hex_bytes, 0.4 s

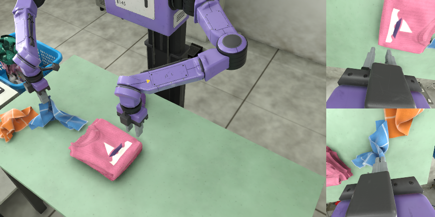R -494 919 836, -1 100 -1, -73 0 69, 2. L -106 863 638, 0 100 0, -84 0 55, 32. Base. Camera 1835, 0 76 65, 100 0 0

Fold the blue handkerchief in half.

7EC8F77BE8087E68A4F0D800800800800800800A7C800800800
